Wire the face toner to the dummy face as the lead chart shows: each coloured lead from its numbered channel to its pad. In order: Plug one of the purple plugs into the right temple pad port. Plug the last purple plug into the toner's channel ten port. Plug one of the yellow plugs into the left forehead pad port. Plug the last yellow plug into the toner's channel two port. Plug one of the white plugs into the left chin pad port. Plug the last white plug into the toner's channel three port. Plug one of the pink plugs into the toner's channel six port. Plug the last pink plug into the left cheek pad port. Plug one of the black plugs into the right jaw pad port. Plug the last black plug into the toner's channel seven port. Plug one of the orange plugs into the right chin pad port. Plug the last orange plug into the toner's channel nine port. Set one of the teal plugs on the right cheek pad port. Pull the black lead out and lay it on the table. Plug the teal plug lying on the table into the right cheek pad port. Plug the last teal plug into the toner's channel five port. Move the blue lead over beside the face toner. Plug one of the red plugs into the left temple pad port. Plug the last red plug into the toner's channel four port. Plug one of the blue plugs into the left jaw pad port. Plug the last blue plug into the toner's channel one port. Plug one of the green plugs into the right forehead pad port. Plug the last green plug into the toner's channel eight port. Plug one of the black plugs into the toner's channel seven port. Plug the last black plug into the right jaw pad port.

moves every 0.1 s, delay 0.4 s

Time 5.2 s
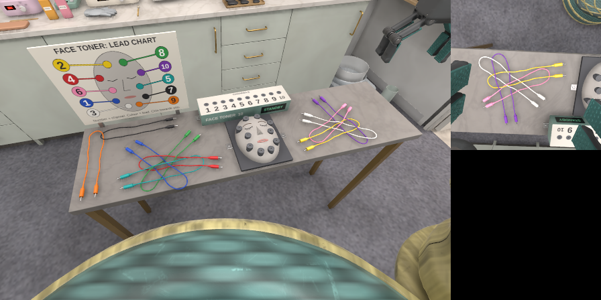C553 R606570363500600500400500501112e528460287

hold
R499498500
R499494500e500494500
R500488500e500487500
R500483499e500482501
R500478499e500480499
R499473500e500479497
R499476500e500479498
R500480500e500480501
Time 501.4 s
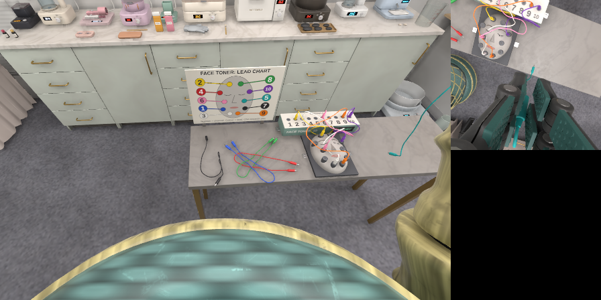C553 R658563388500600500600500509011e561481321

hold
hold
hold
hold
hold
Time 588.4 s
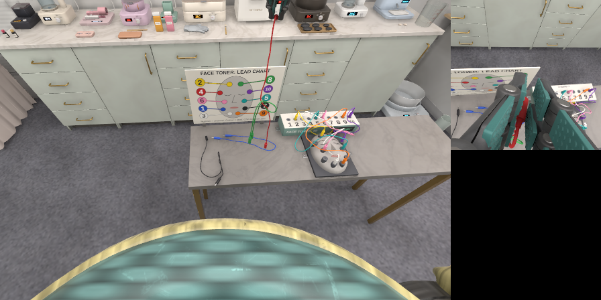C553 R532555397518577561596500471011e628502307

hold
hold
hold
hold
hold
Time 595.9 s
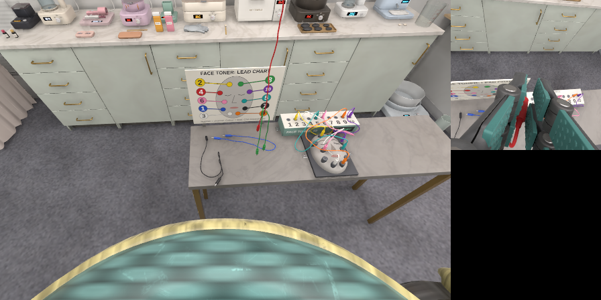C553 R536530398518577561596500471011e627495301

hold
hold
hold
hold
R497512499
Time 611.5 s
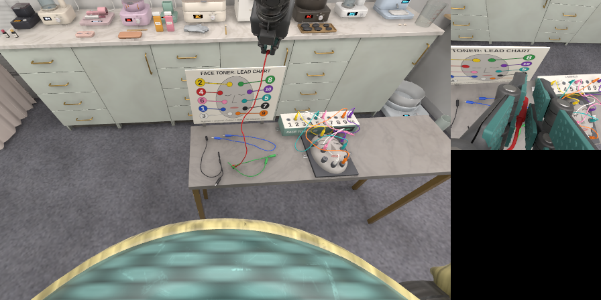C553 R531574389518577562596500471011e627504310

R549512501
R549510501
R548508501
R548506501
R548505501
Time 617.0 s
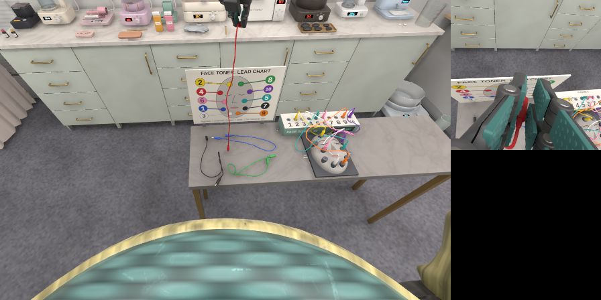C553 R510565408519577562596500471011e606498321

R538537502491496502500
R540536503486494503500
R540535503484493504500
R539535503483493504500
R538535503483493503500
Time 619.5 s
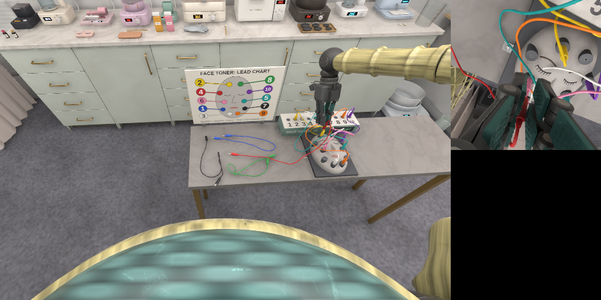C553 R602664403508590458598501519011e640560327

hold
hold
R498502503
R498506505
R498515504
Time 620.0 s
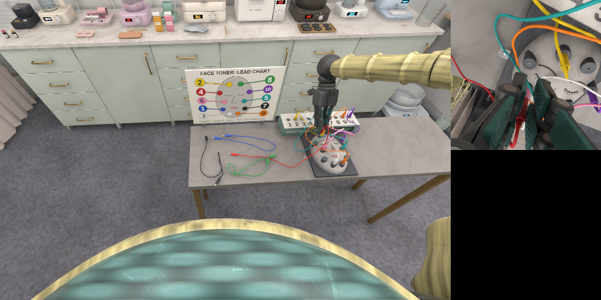C553 R602668403508591459598500519011e639563328

R499522502
R500522500
R500519499
R499514500
R499510499
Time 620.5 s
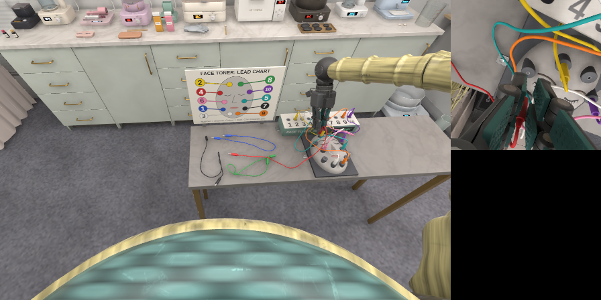C553 R601673405508590458598500519011e638565330

R499506498
R500502497
R501499497
R501499497
hold
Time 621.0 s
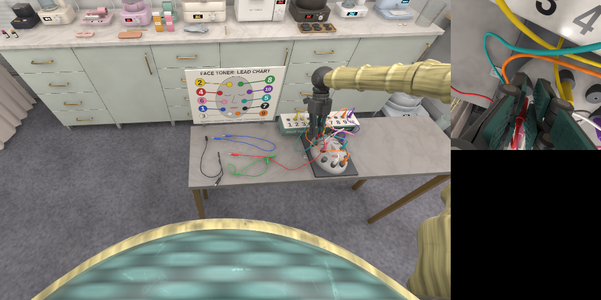C553 R601681404508591458598500519011e636570332

R499500499
R499500499
R499501499
R499504500
R499506500
hold
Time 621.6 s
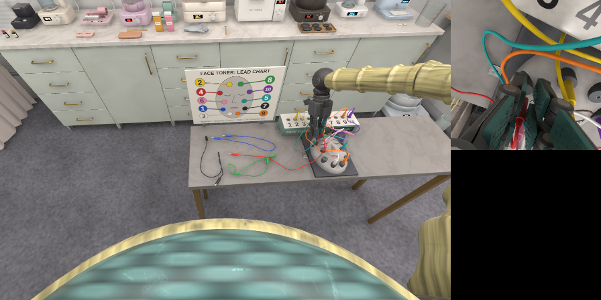C553 R602682403508591459598500519011e637570331

R500502500
R500502500
hold
R500502500
R500505500
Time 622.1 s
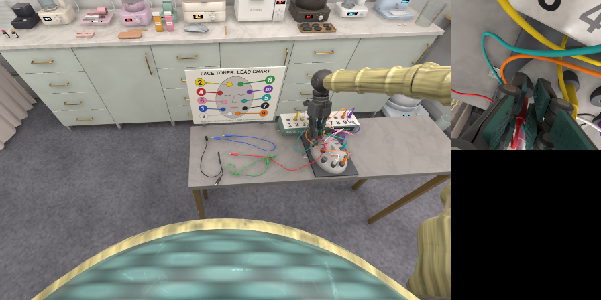C553 R602683403508590458598500519011e636571332

R501509500
R501510501
R500511501
R500510500
hold
R501505499
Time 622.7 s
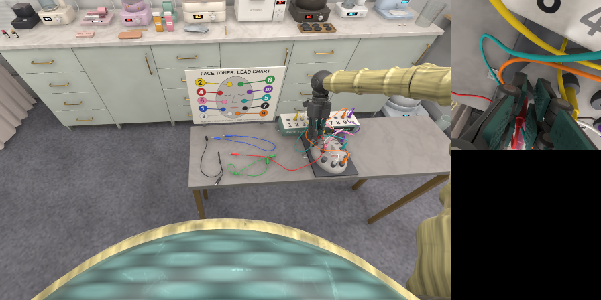C553 R602685404508590458598500519011e636572332

R501501498
hold
hold
R501500498
R501499498500500500510
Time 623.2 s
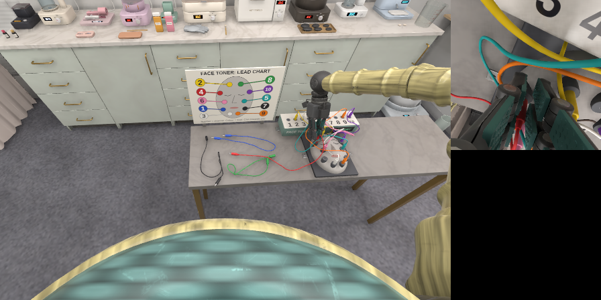C553 R602685404508590458598500519011e636572332

R501499498500500500507
hold
R499499500
hold
R499498500
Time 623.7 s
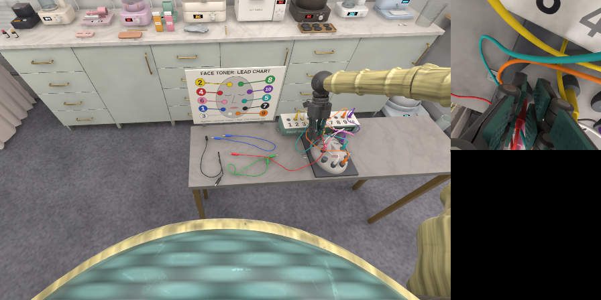C553 R602685403507591459598501519015e636572331

R500497500500500499482
hold
R499499500500500500500
hold
hold
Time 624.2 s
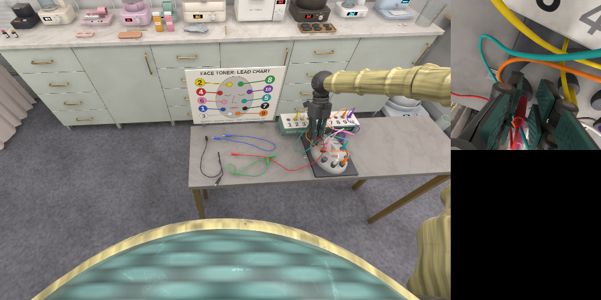C553 R602685403508591459598500519011e636571331

hold
R500501499
R500504499
R500507499
R500510499
R500510499
hold
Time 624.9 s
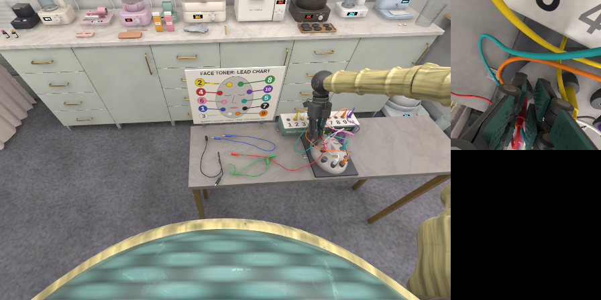C553 R602685403508591459598500519011e636571332

R500502499
R500499499
R500498499
hold
hold
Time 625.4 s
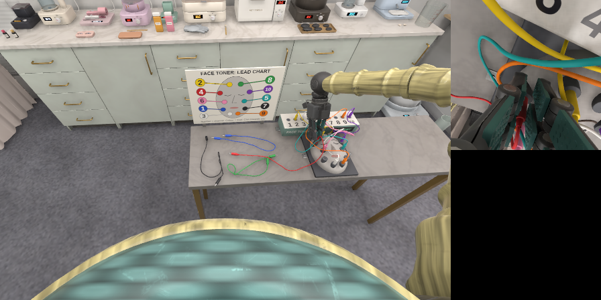C553 R602686403508590458598500519011e636572332

R500501500
R500502500
R500503500
R500503500500500500510
R500503499501500500509
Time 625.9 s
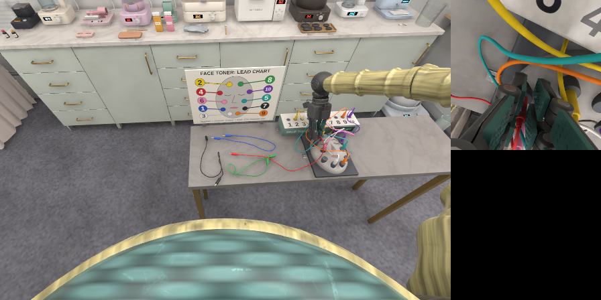C553 R602686403508591459598500519011e636572331

R500503499
hold
R499496501
R498483503
R497469506500499500500
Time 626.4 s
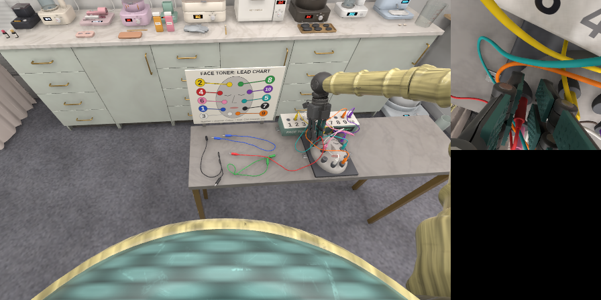C553 R602687403508591459598500519020e636572331

R493460505504496501500
R488458502509493502524
R485464499513491503500e521480478
R484473497514490505500e522487477
R484480496514489506500
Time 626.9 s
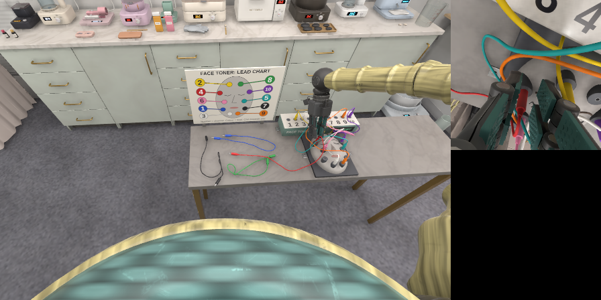C553 R601678405508591460598500520020e637566330

R484483496514489506500
R483484495514489507500
R483484495514489508500
R483487494513489508500
R483489495513489508500
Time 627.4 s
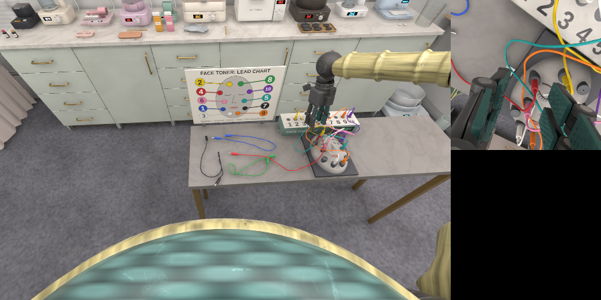C553 R593662404506599486592500538044e648557317

R482491495513489509500
R482492494512489510500
R482493493512489511500
R482494493511489511500
R483495493511489512500
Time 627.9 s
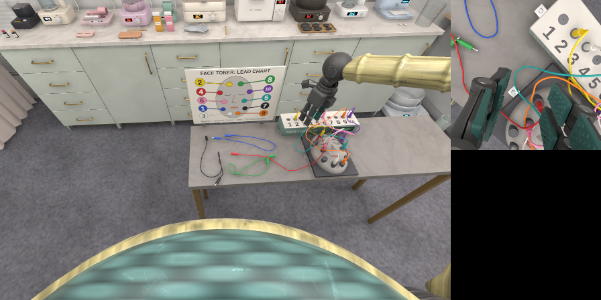C553 R585655402495599509583499555044e657557307

R483496494511489512500
R484498494510489512500
R483499494509489513500
R483500495509489514500
R484502494509489514500
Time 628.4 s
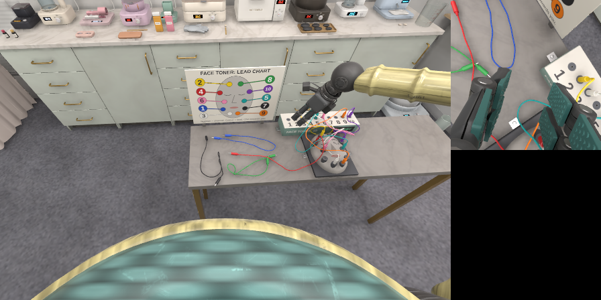C553 R574651398470591529568500573044e666563294

R485502494508489514500
R486503495507489514500
R485504496507489515500
R485506496506489515500
R486506496505489515500
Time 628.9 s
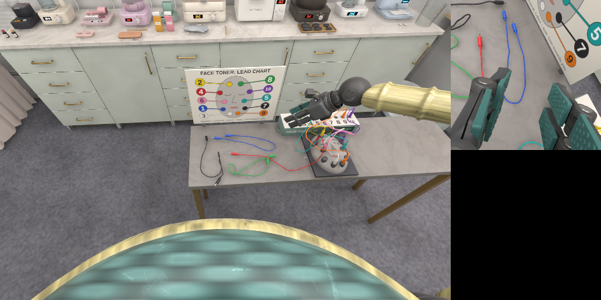C553 R565651395443575534551500586044e670572287

R485507497505489516500
R482509496505489517500
R478512496504489516500
R468518495503491512500
R459524494502494508500
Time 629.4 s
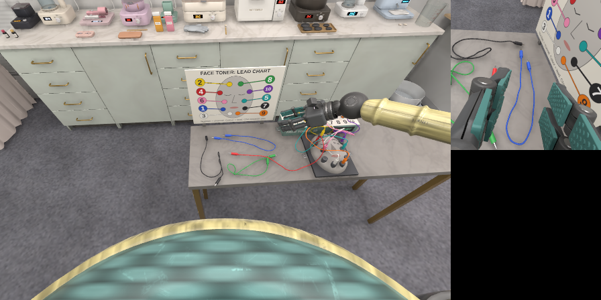C553 R557653393422556528534500594044e671584285

R454530494500498505500e482539516
R456533494500500502500e481547510
R460538494e480549506
R465540495e479541508
R471540496
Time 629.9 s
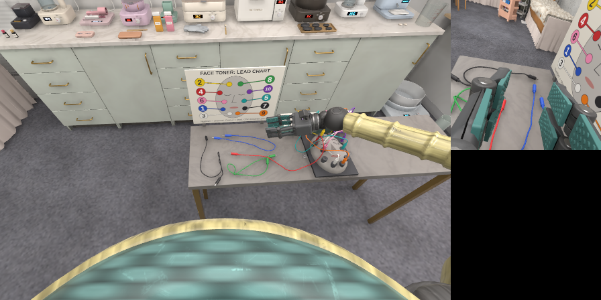C553 R540662390407533516517499599044e663606293

R477537497
R484530499
R489521500
R495511501
hold
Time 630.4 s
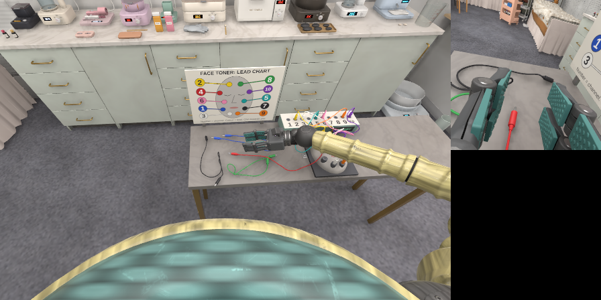C553 R521683388407532516516500599044e653627297

hold
hold
R494508502500500500482e494509501
R488515504e488519501
R489515504e489518501
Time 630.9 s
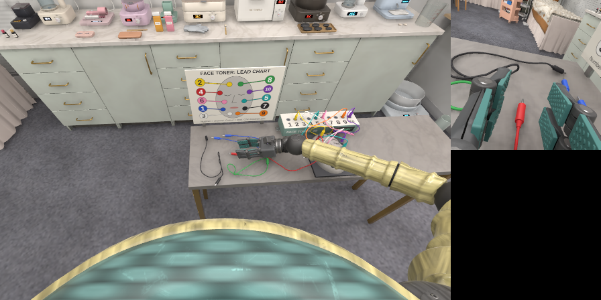C553 R517691388407532516517500599044e650631298

R493511503
R497506501
R499503500
hold
R499500499500500500485
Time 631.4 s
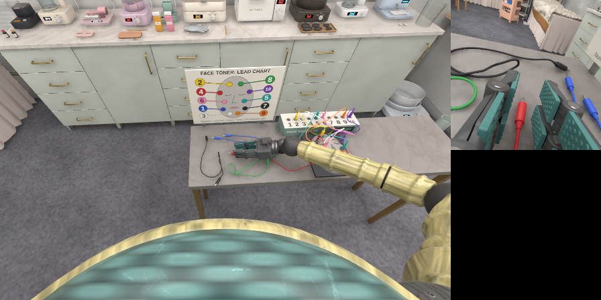C553 R514696390407532516517500599026e645637299

hold
R500500500
hold
R500500500500500500497
R499503500
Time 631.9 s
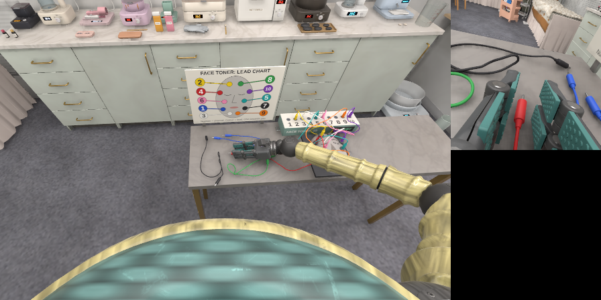C553 R513697390407532516517500599026e645638299

R499506500
R499507500
R499505500500500499494
R499504500500500499494
R499504500499500499494
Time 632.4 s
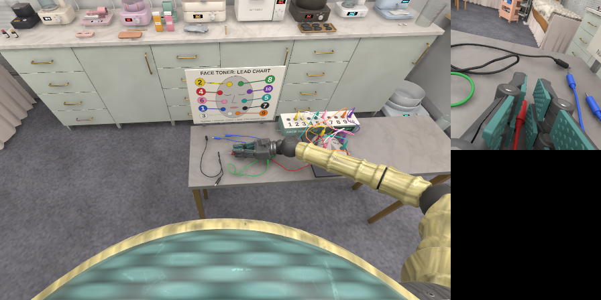C553 R513697390407532516517500599012e645639300

hold
hold
hold
hold
R502491499
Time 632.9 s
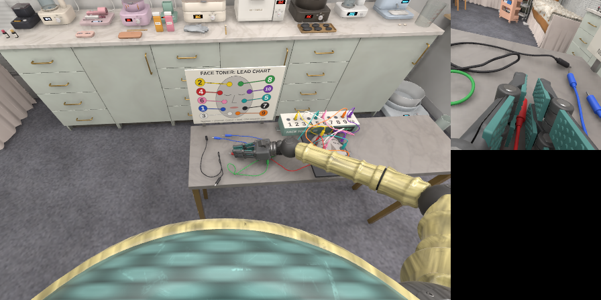C553 R513698391407532516517500599011e645639300

R506476499500501499500
R512461503500503497500
R517455506499504495500
R520456509498507491500e521452503
R520462511497509489500e518453503
R516471510497509489500e513458505
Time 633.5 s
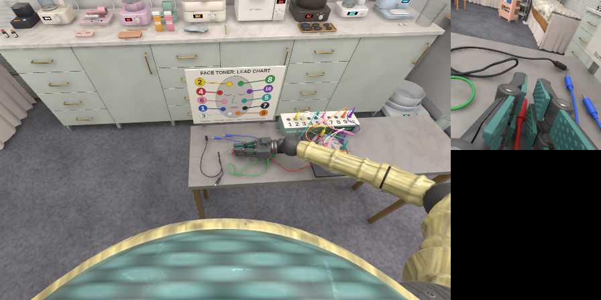C553 R515691390407533517518500598011e649631299

R512479508497508490500e508460508
R511483507496508491500e505458510
R511483508496508490500e503456511
R513484508495509489500
R514483509494510489500
